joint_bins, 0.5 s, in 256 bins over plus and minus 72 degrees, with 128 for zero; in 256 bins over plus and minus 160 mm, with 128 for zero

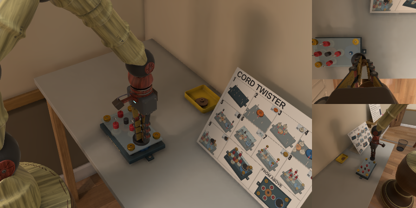R joints -14 5 36 107 -1 32 10, 478 110 118, 1 0 -100, 8 -100 1, 13. Torso joints 247. Base. Camera 42 -740 1034, 38 67 -64, 87 -50 -1

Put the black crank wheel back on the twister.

122 133 127 122 128 130 132 1 128 128 128 128
